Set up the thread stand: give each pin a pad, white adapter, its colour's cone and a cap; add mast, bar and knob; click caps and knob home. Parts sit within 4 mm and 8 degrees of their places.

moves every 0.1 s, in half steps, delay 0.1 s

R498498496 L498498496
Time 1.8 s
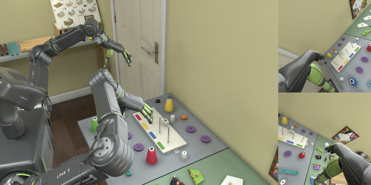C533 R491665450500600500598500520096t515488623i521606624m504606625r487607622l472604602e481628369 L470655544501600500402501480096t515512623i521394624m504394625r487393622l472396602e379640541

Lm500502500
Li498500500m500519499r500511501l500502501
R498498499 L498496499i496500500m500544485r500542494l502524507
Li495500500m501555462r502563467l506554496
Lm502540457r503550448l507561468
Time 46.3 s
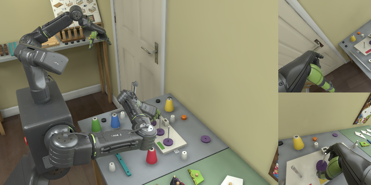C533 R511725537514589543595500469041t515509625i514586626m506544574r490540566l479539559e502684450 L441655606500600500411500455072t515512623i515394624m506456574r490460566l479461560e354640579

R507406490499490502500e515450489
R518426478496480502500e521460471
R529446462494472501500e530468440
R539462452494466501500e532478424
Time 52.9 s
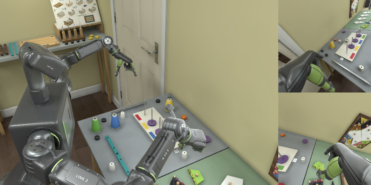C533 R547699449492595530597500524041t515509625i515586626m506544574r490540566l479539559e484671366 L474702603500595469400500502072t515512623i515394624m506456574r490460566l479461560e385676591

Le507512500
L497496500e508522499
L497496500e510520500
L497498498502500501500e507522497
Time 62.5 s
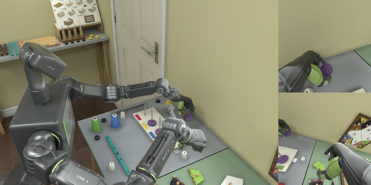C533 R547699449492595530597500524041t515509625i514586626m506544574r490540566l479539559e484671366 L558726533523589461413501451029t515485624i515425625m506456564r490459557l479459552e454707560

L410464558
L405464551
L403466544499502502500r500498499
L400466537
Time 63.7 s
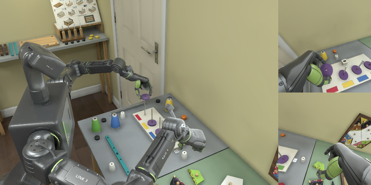C533 R547699449492595530597500524041t515509625i515586626m506544574r490540566l479539559e484671366 L503710557523589461413501451030t515485624i515425625m506455562r490457556l478458551e401686591

hold
hold
hold
Lt503488498
hold
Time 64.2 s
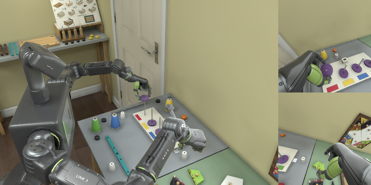C533 R547699449492595530597500524041t515509625i514586626m506544574r490540566l479539559e484671366 L502711558522589460412501452030t515485624i515425625m506455562r490457556l478458551e400688590

hold
Lt500488499
hold
L498498496
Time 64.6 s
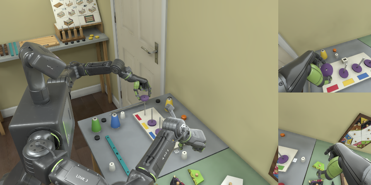C533 R547699449492595530597500524041t515509625i514586626m506544574r490540566l479539559e484671366 L502711558522589460412501452029t516485624i515425625m506455562r490457556l478458551e400688590

hold
hold
L500496497
hold
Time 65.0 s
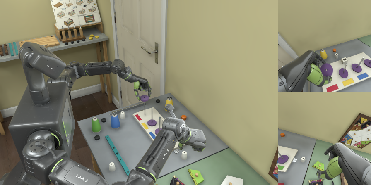C533 R547699449492595530597500524041t515509625i515586626m506544574r490540566l479539559e484671366 L502711557522589460412501452030t515485624i515425625m506455562r490457556l478458551e400688590

hold
L500502497
L501504496
L502506497
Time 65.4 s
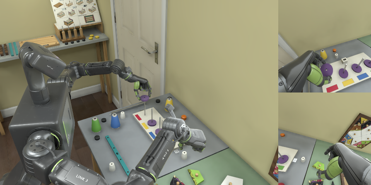C533 R547699449492595530597500524041t515509625i514586626m506544574r490540566l479539559e484671366 L503712557522589460412501452030t515485624i515425625m506455562r490457556l478458551e400688590

L500506497
L500508497
L498508496
L497510498
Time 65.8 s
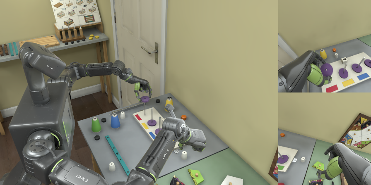C533 R547699449492595530597500524041t515509625i515586626m506544574r490540566l479539559e484671366 L503713557523589460412501452030t516485624i515425625m506455562r490457556l478458551e400689590

L498498499
L498496499
hold
hold
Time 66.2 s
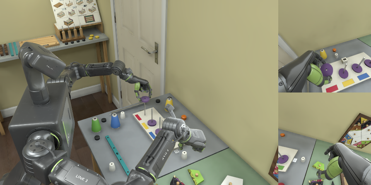C533 R547699449492595530597500524041t515509625i515586626m506544574r490540566l479539559e484671366 L503713557523589460412501452030t516485625i515425625m506455562r490457556l478458551e401689590

hold
hold
hold
L497498498500498503500
L495498497
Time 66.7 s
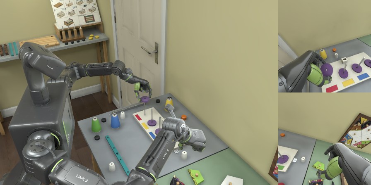C533 R547699449492595530597500524041t515509625i515586626m506544574r490540566l479539559e484671366 L503713557523589460412501452030t516485625i515425625m506455562r490457556l478458551e401689590

L497502498t499488498
L498504499
L498504499
L498504499
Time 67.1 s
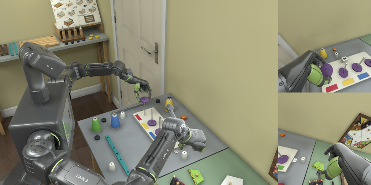C533 R547699449492595530597500524041t515509625i514586626m506544574r490540566l479539559e484671366 L503714557522589461413499451030t515485624i515425625m506455562r490457556l478458551e401689590

L498504499
L498504499
hold
hold
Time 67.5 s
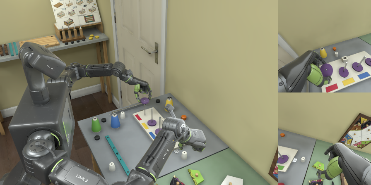C533 R547699449492595530597500524041t515509625i515586626m506544574r490540566l479539559e484671366 L503715557522589461413499451030t514485624i515425625m506455562r490457556l478458551e400690590

L497514498
L498530499501502498500
L498548499
L498558499
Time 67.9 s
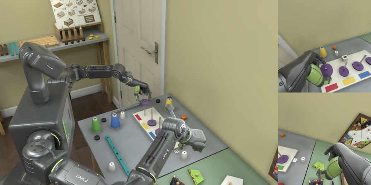C533 R547699449492595530597500524041t515509625i515586626m506544574r490540566l479539559e484671366 L503719557522589461413500451030t514485624i515425625m506455562r490457556l478458551e400691589

L498564499
L498562499
L498554499t502487498
L498540499
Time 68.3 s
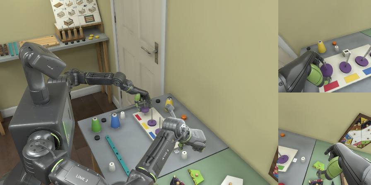C533 R547699449492595530597500524041t515509625i514586626m506544574r490540566l479539559e484671366 L503733557522589461412500452030t514485624i515425625m506455562r490457556l478458551e398698587

L498528499
L500516497
L498508499
hold
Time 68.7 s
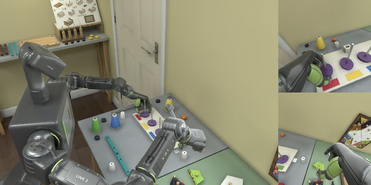C533 R547699449492595530597500524041t515509625i515586626m506544574r490540566l479539559e484671366 L503740557522589461412500452030t515485624i515425625m506455562r490457556l478458551e397702585

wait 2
Lt500494500i500506500
Lt500499500i500499500
Lt500502500i500498500
Lt500504500i500496500
Lt500507500i500491500m500501503r500501502l500501501
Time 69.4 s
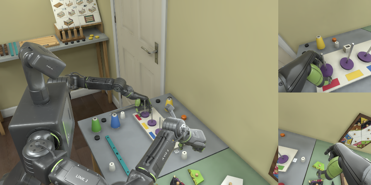C533 R547699449492595530597500524041t515509625i515586626m506544574r490540566l479539559e484671366 L503740557522589461412500452032t516487624i515424625m506455562r490457556l478458551e397702585

Lt500507500i500490500m500501506r500504504l501502505
Lt499506500i499490500r500501505l500501504
Li499493500m500500506r500501503l501502504
L497494498m500500506r500499504l500501504
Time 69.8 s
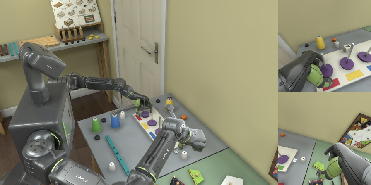C533 R547699449492595530597500524041t515509625i515586626m506544574r490540566l479539559e484671366 L503740557522589461412500452044t516494624i515414625m506456568r490459560l478460555e397702585

L497484498t499500500m500500506r500501506l501501505
L498468499t500493500i500506500m500500503r500501504l500500503
L500452497t501488500i501511500m500500498r500500499l500499499
L498430496t500498500i500503500m500500501r500500501l500499500
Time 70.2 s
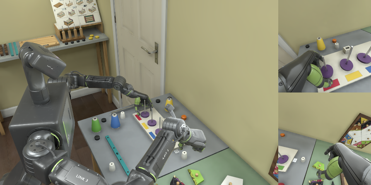C533 R547699449492595530597500524041t515509625i514586626m506544574r490540566l479539559e484671366 L503736557522589461412500452041t515491624i515415625m506456574r490460565l479461559e397701586

L498408499m500500501l500500501
L499400502502504501500
L501406506503512502500t500502500
L503420517505522503500
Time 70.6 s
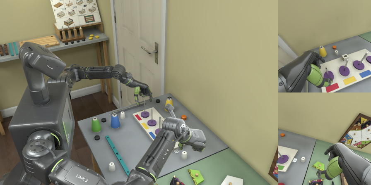C533 R547699449492595530597500524041t515509625i515586626m506544574r490540566l479539559e484671366 L503717557521590461412500453040t515491624i515416625m506456574r490460566l478461560e399692589

L506438533508530503500
L506450546508534503500
L508456555509534501500
L509460556509534501500
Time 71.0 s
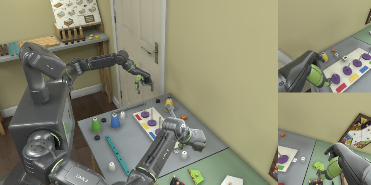C533 R547699449492595530597500524041t515509625i515586626m506544574r490540566l479539559e484671366 L504705566510592463403500474040t515491624i515416625m506456574r490460566l478461560e403683592

L508464555509534501500
L507472549510532500500
L504486540508524499500
L501494526506516499500
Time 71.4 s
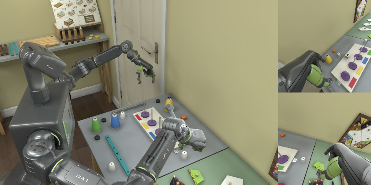C533 R547699449492595530597500524041t515509625i515586626m506544574r490540566l479539559e484671366 L506699578500595468400500499040t515491624i515416625m506456574r490460566l478461560e413685591

L500498510
hold
hold
hold
B498501505
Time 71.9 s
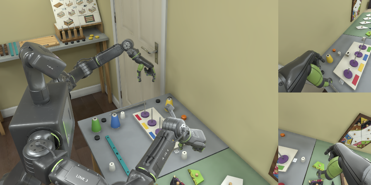C533 R547699449492595530597500524041t515509625i514586626m506544574r490540566l479539559e484671366 L506699580499595469400500503040t515491624i515415625m506456574r490460566l478461560e415685590

B492505519
B485509537
B480511550
B480511551
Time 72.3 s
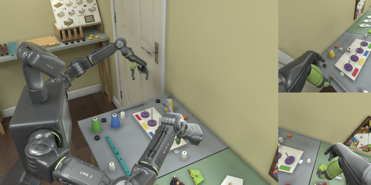C533 R544699461490595530595500531041t515509625i514586626m506544574r490540566l479539559e486671372 L493699589501595469400499495040t515491624i515415625m506456574r490460566l478461560e404685592

B484509541
B491505523
hold
hold
